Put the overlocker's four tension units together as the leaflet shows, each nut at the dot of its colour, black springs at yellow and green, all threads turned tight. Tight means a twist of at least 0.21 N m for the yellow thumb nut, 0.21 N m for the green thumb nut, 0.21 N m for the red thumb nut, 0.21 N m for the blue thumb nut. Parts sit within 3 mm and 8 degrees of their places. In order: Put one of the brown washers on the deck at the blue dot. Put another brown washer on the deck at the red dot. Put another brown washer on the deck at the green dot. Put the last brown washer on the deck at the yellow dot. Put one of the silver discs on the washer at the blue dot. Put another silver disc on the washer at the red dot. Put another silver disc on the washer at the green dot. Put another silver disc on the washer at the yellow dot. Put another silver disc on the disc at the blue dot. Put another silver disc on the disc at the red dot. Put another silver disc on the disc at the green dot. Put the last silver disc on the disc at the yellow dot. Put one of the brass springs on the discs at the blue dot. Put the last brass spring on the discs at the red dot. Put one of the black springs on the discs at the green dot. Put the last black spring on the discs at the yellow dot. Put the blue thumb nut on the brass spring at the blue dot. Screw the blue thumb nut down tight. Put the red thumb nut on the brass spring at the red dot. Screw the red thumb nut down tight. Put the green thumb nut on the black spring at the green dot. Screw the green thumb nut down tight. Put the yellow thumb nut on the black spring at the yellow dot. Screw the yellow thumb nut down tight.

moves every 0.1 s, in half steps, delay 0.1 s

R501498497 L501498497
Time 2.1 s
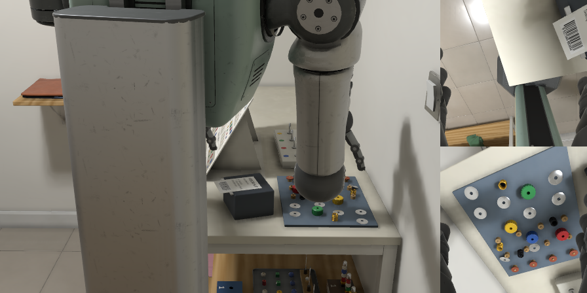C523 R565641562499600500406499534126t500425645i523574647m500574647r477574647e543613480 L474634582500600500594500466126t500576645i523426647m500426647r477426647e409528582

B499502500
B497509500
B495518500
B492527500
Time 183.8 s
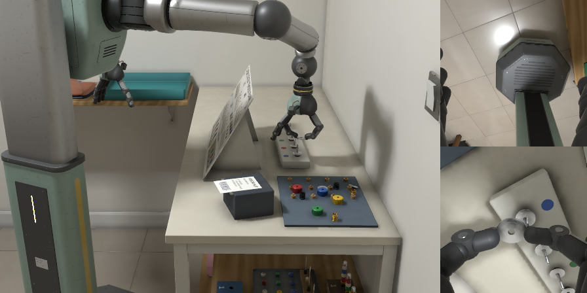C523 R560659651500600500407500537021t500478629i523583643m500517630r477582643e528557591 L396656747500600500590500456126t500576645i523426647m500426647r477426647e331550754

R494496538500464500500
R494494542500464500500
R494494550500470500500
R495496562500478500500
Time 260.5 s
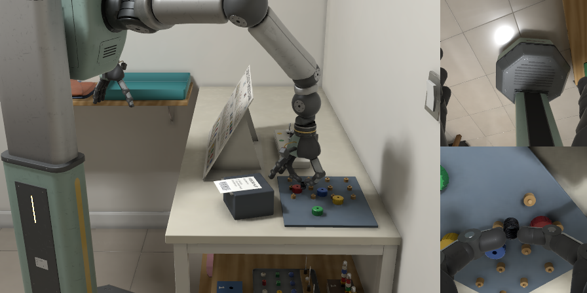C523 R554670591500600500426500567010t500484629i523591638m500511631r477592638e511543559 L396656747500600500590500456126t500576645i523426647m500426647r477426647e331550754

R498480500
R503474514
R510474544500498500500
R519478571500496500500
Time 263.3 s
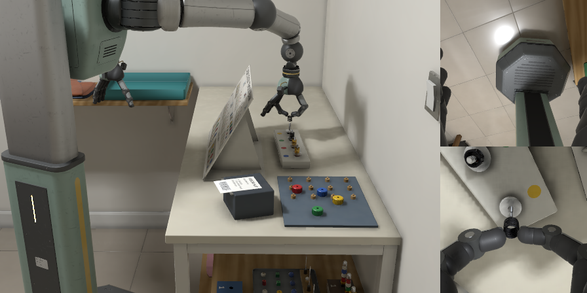C523 R558661710500600500410500544009t500484629i523591638m500511631r477592638e525561649 L396656747500600500590500456126t500576645i523426647m500426647r477426647e331550754

hold
hold
R498500500
R498504498
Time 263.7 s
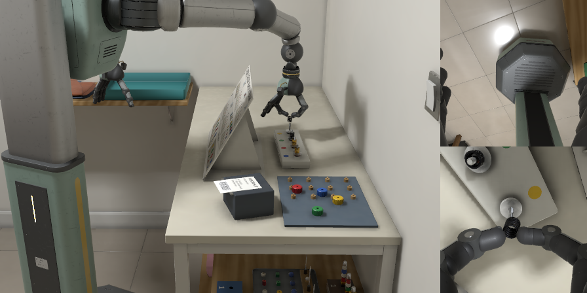C523 R558661710500600500410500544009t500483630i523591638m500510630r477592638e525562649 L396656747500600500590500456126t500576645i523426647m500426647r477426647e331550754

R498506498
R498504498
R498502498
R496502498
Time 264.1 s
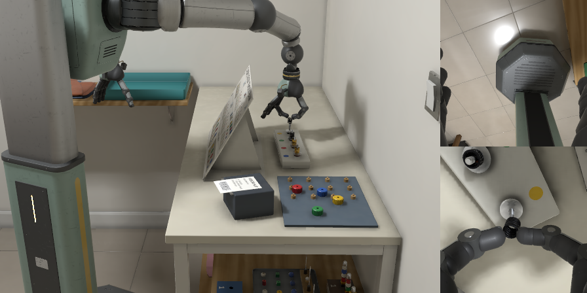C523 R558663710500600500410500544009t500483630i523591638m500510630r477592638e525562649 L396656747500600500590500456126t500576645i523426647m500426647r477426647e331550754

R496504498
R496506498t500503498m500497500
R498510498
R498514498
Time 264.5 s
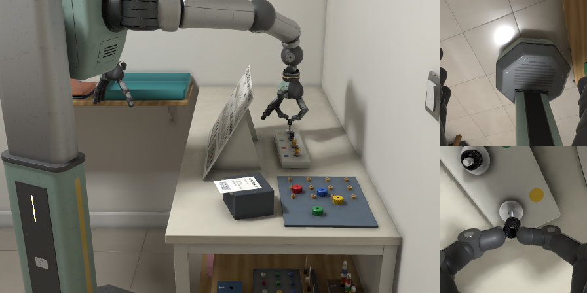C523 R558664710500600500410500544009t500483630i523591638m500510630r477592638e525563650 L396656747500600500590500456126t500576645i523426647m500426647r477426647e331550754

R498516498
R496516498
R496514498
R498508498t500502499m500497498
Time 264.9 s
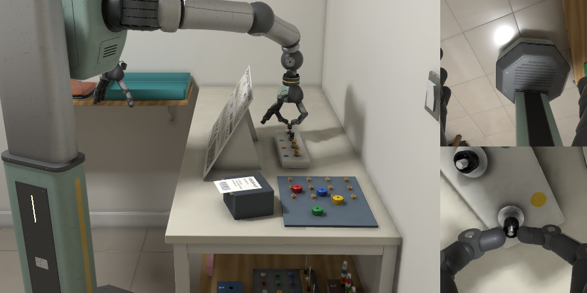C523 R558668710500600500410500544009t500484629i523591638m500511631r477592638e524565651 L396656747500600500590500456126t500576645i523426647m500426647r477426647e331550754

R498502498t500501500m500499500
Rt500499500m500501500
hold
Rt500498500m500502500
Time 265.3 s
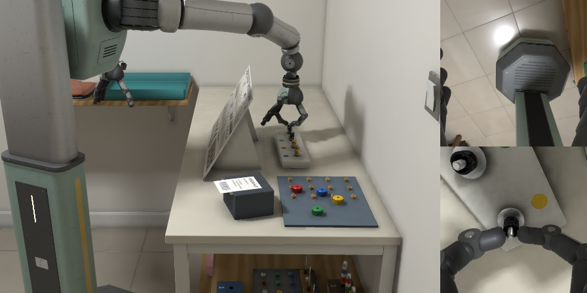C523 R558669710500600500410500544010t500483630i523591638m500511631r477592638e523566651 L396656747500600500590500456126t500576645i523426647m500426647r477426647e331550754

Rt500496500i500505497m500505500r500504497
Rt500494499i500508494m500508499r500508494
Ri500509493r500509493
Rt500498499i500507494r500507494
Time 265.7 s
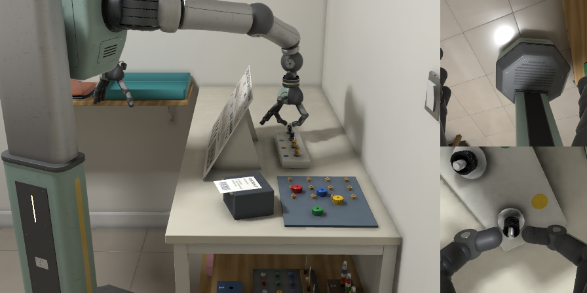C523 R558669710500600500410500544019t500479629i523596635m500516631r477597634e523566651 L396656747500600500590500456126t500576645i523426647m500426647r477426647e331550754

Ri500505496
Rm500501500r500503497
hold
Rt500500501
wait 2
R496488498
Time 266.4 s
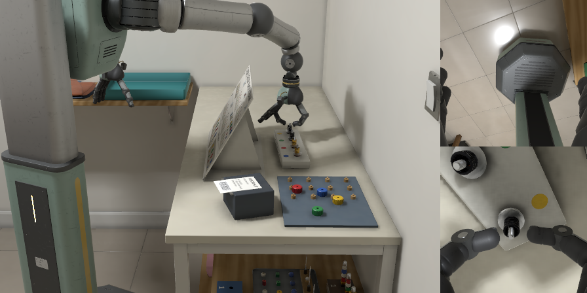C523 R558669710500600500410500544024t500478629i523602629m500520631r477600632e523566651 L396656747500600500590500456126t500576645i523426647m500426647r477426647e331550754

R496478498
R498464498
R496454498
R496456498
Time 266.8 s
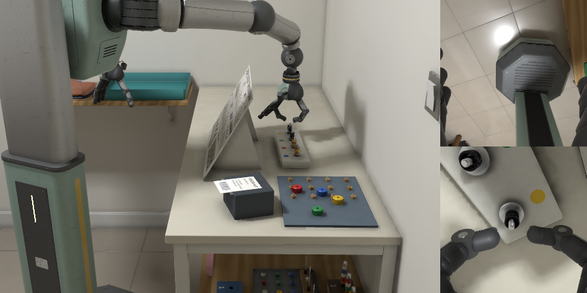C523 R558664710500600500410500544024t500478629i523602629m500520631r477600632e524564650 L396656747500600500590500456126t500576645i523426647m500426647r477426647e331550754

R496470496
R498484498r500504496
hold
Rr500503497
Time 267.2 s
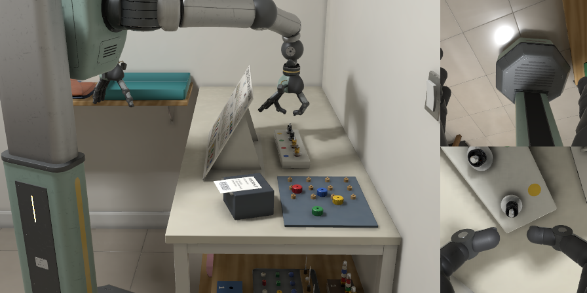C523 R558659710500600500410500544024t500478629i523602629m500520631r477600632e525561648 L396656747500600500590500456126t500576645i523426647m500426647r477426647e331550754

hold
hold
Rr500503498
hold
R496498496r500504496
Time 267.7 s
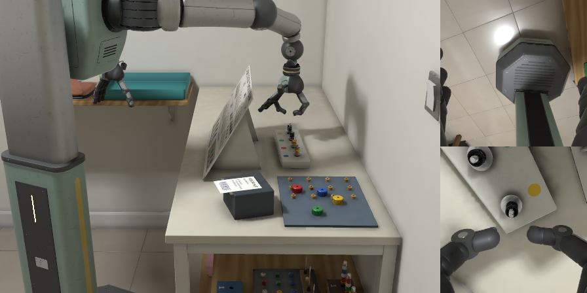C523 R558659710500600500410500544024t500478629i523602629m500520631r477599632e525561648 L396656747500600500590500456126t500576645i523426647m500426647r477426647e331550754

Rr500502498
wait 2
Rt500498502i500499501m500502502r500499501
Rt500488511i500492506m500514511r500492506
Rt500467518i500482512m500533517r500482513
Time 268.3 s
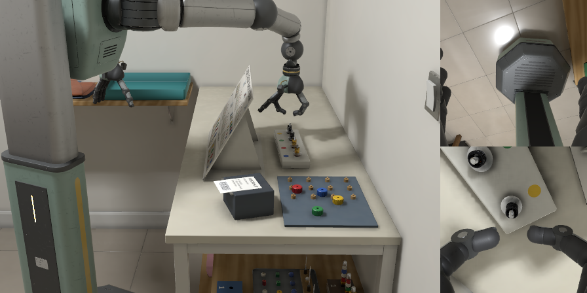C523 R558659709500600500410500544026t500477630i523602630m500521632r477602629e526561648 L396656747500600500590500456126t500576645i523426647m500426647r477426647e331550754

Rt500455514i500477514m500542514r500475515
Rt500461507i500479512m500537506r500478512
Rt500475500
Rt500485497i500493503m500513498r500494503
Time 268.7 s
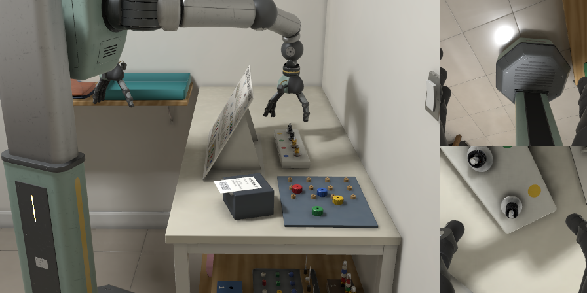C523 R558659709500600500410500544112t500435647i523579645m500565648r477578645e525561648 L396656747500600500590500456126t500576645i523426647m500426647r477426647e331550754

hold
hold
R498492494t500506499i500496500m500497499r500496500
R498486488t500510500i500493500m500492500r500492500
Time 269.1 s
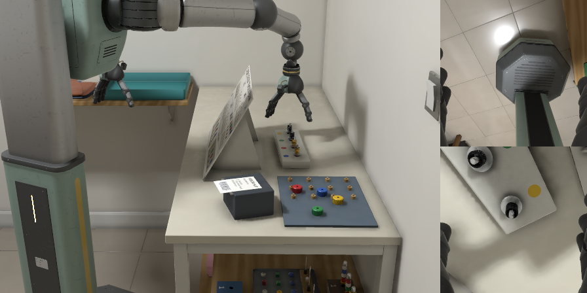C523 R558659709500600500410500544126t500426645i523574646m500573647r477574647e525561648 L396656747500600500590500456126t500576645i523426647m500426647r477426647e331550754

R501486470500502500500t500512500i500490500m500489500r500490500
R502490450500506500500t500509500i500490500m500489500r500490500
R503494434502510500500t500508500i500490500m500489500r500490500
R505496424502512500500t500506500i500490500m500489500r500489500
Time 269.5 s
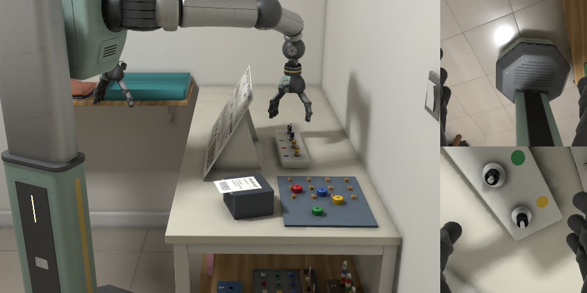C523 R558657703500600499411500546107t500437645i523563647m500562647r477563647e528559641 L396656747500600500590500456126t500576645i523426647m500426647r477426647e331550754

R506500414500514500500t500505500i500489500m500489500r500489500
R504500412500516500500t500505500i500488500m500489500r500489500
R504500410500518500500t500506500i500488500m500489500r500489500e507490424
R506500408500520500500t500507499i500489500m500488500r500489500
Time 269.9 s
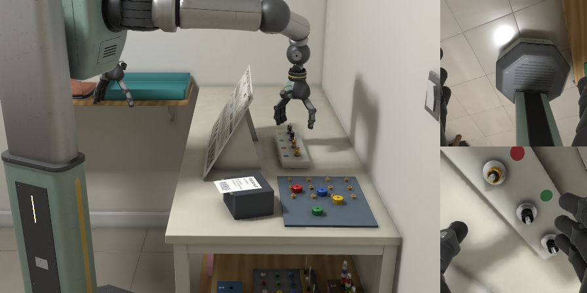C523 R560657684500600500417500556085t500444646i523549647m500547647r477549647e532559622 L396656747500600500590500456126t500576645i523426647m500426647r477426647e331550754

R504500410500520500500t500508499i500489500m500488500r500489500
R504502410500520500500t500509500i500488500m500488500r500488500
R506502412500522500500t500510500i500488500m500489500r500488500
R506500410498522500500t500510500i500490500m500495500r500490500
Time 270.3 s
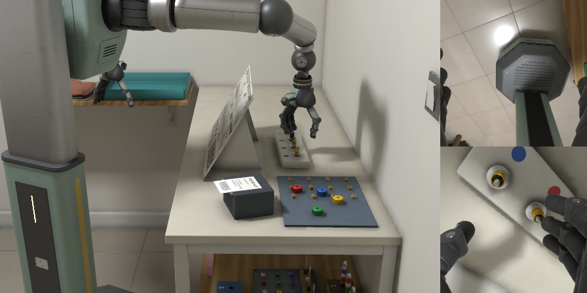C523 R562658666500600501425500567066t500451645i523538647m500535647r477538647e531557604 L396656747500600500590500456126t500576645i523426647m500426647r477426647e331550754

R506500410498522500500t500510500i500495500m500495500r500495500
R504500410500522500500t500510500i500496500r500496500
R504500410500522500500t500511500i500498500
R506500410500522500500t500502499i500497499r500497499
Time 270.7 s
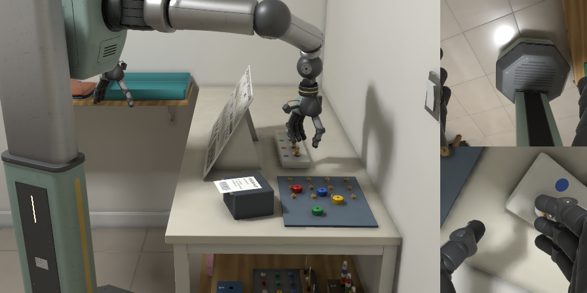C523 R564659644500600500439500580047t500463645i523528647m500528647r477529647e528556589 L396656747500600500590500456126t500576645i523426647m500426647r477426647e331550754

R506500412500520500500t500502499m500498499
R506500408500520500500t500502500i500500499m500500499r500500499
R506500410500520500500t500501500i500501500
R504502410500518500500t500503500i500499500m500499500r500499500e476498455
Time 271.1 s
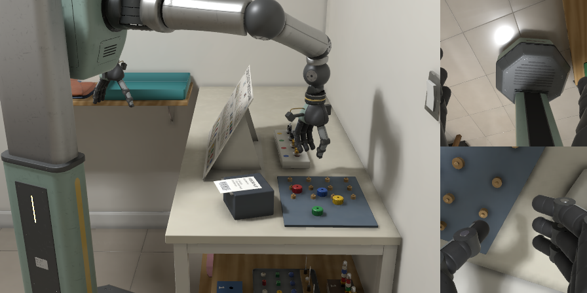C523 R566659625500600500452500588042t500467645i523527646m500527646r477527646e523554576 L396656747500600500590500456126t500576645i523426647m500426647r477426647e331550754

R504504410500516500500e474500457
R504506414500514500500
R505512418500512500500i500501501m500501501r500501501
R505520428500508500500
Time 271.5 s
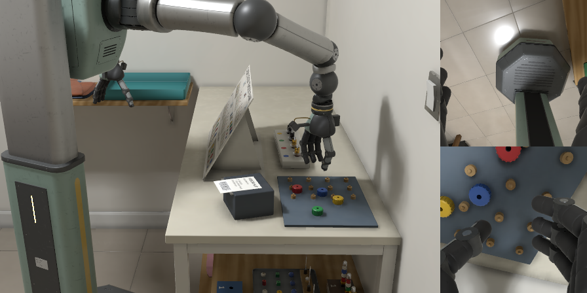C523 R567661606500600500463500593039t500468645i523526646m500526646r477526646e517553566 L396656747500600500590500456126t500576645i523426647m500426647r477426647e331550754

R504528448500504500500t500503500i500499500m500499500r500499500
R501534468t500502500i500501500m500501500r500501500
R499530486
R498522496i500501500r500501500
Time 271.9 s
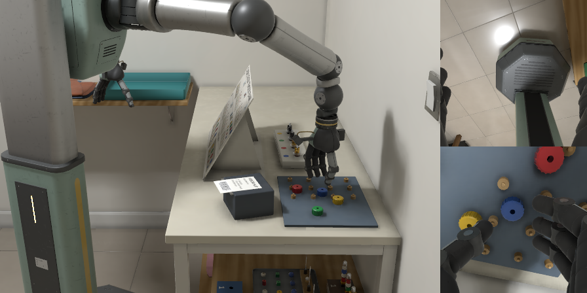C523 R569668596499600500466500594039t500470645i523527647m500527647r477527647e515553564 L396656747500600500590500456126t500576645i523426647m500426647r477426647e331550754

R496510500
hold
hold
hold
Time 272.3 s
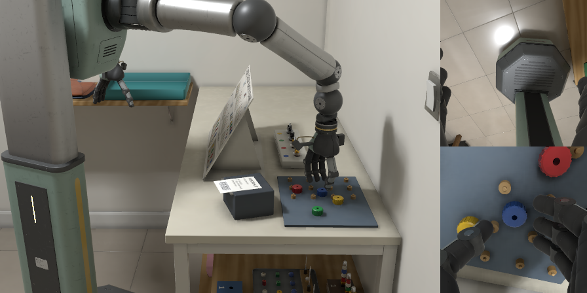C523 R568670596500600500466500594039t500470645i523527647m500527647r477527647e516553565 L396656747500600500590500456126t500576645i523426647m500426647r477426647e331550754

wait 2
R500498502
hold
R498498502
hold
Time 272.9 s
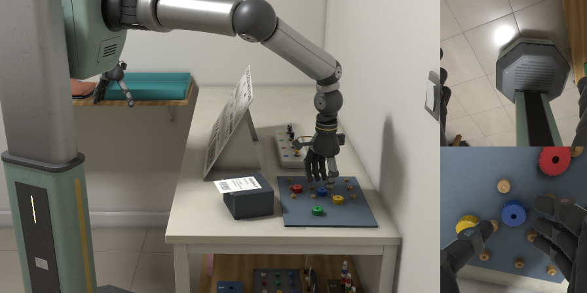C523 R569670596500600500466500594039t500470645i523527647m500527647r477527647e516553566 L396656747500600500590500456126t500576645i523426647m500426647r477426647e331550754

hold
hold
R498510498
R498520498
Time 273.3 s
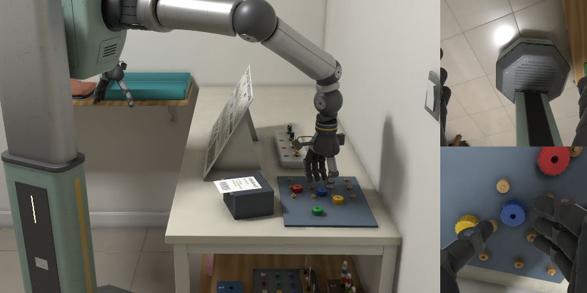C523 R569670596500600500466500594039t500470645i523527647m500527647r477527647e516553566 L396656747500600500590500456126t500576645i523426647m500426647r477426647e331550754

R498524500
R498524500
R498518500
R496510498
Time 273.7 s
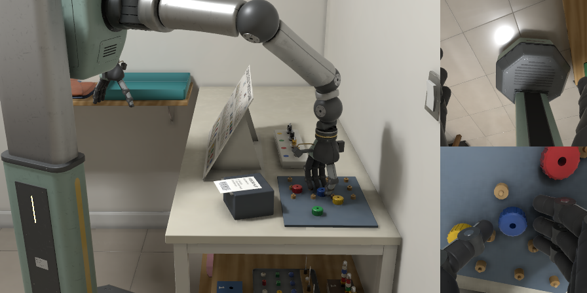C523 R569676596499600500466500594039t500470645i523527647m500527647r477527647e518554568 L396656747500600500590500456126t500576645i523426647m500426647r477426647e331550754

R496504500
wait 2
Rt500501500i500498500m500498500r500498500
Rt500505500i500495500m500495500r500495500
hold
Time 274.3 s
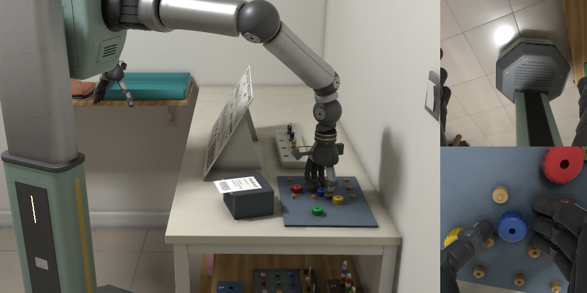C523 R569677596500600500466500594039t500470645i523527647m500527647r477527647e519555569 L396656747500600500590500456126t500576645i523426647m500426647r477426647e331550754

R498498498i500495500m500495500r500495500
Rt500504500i500496500m500496500r500496500
Rt500504500
R498498500i500499500
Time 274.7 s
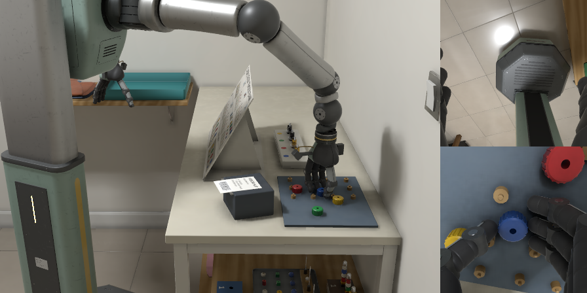C523 R569677596500600500466500594029t500475645i523521647m500522647r477521647e519555569 L396656747500600500590500456126t500576645i523426647m500426647r477426647e331550754

Rt500506498i500498499m500497499r500498499
R498496500t500507498i500497499m500495499r500497499
R498490498m500495498
R498482498t500507498i500497499m500493498r500497499
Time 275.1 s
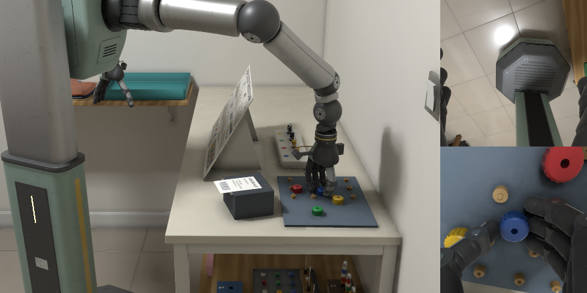C523 R569677596500600500466500594025t500478644i523519646m500522647r477518646e519555570 L396656747500600500590500456126t500576645i523426647m500426647r477426647e331550754

R498476498i500497500m500492498r500497500
R498472500
R496468500e487502487
R498466500m500491498
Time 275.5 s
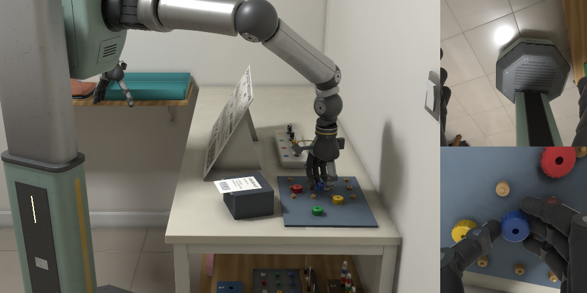C523 R569672596500600500466500594025t500479644i523516646m500522647r477516646e517554567 L396656747500600500590500456126t500576645i523426647m500426647r477426647e331550754

R498478500t500505499m500493498
Rt500504499
Rt500503500i500501500r500501500
Rt500502500m500494499
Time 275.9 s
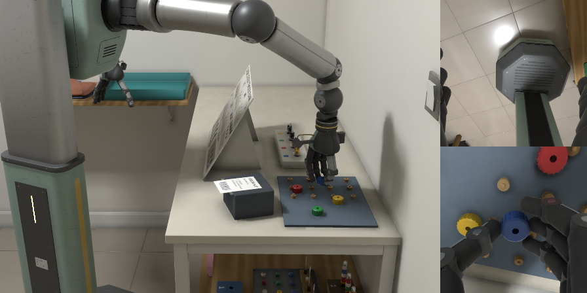C523 R569669596500600500466500594025t500479644i523515646m500522647r477515646e516554565 L396656747500600500590500456126t500576645i523426647m500426647r477426647e331550754

R498496498t500501500i500502500m500495499r500502500
R498486498
R496478500t500501500i500502501
R494476510500486500500m500496499
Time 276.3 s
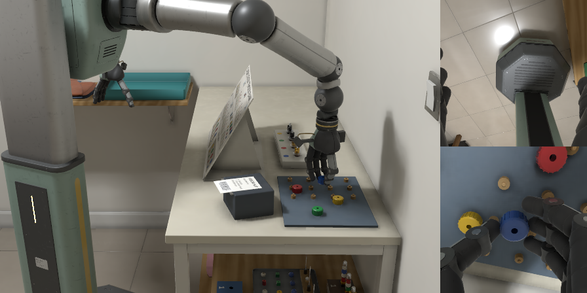C523 R569667596500600500466500594026t500478645i523517646m500522647r477517646e515553564 L396656747500600500590500456126t500576645i523426647m500426647r477426647e331550754

R495478520500472500500t500502499m500494498
R495484524500466500500m500495499
R493488526500464500500t500502499m500496499
R493492524500462500500t500503499i500499499m500495498
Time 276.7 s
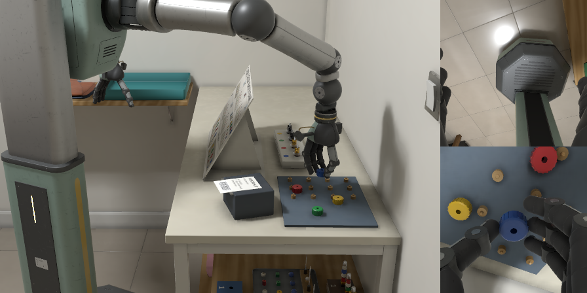C523 R568663601500600500448500585026t500477645i523518647m500521647r477517646e515552564 L396656747500600500590500456126t500576645i523426647m500426647r477426647e331550754

R493492522500464498500t500505499i500498499m500494498r500499500
R493492518500464500500
R495494518500464500500t500507499i500498500r500498500
R495494518500464500500
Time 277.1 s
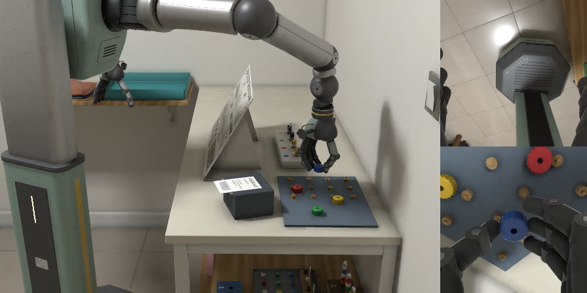C523 R567662605500600500426500567025t500478645i523517646m500521647r477517646e516552566 L396656747500600500590500456126t500576645i523426647m500426647r477426647e331550754

R495494518500464500500t500505499i500499500
R495494516500464500500t500503499i500501500m500495499r500501500
R495496516502464500500t500501499
R495496516502464500500i500502500m500495499
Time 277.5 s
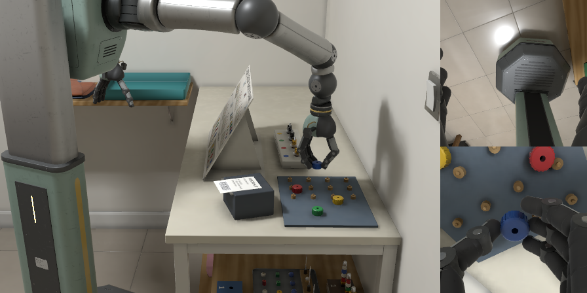C523 R567662609500600499412500548025t500479645i523516646m500522647r477515646e518552568 L396656747500600500590500456126t500576645i523426647m500426647r477426647e331550754

R495494516500464498500t500501499r500502500e504508508
R495494516500462498500m500496499
R495494516500464500500m500495499
R495496514500464500500t500505499i500499500m500494499r500499500
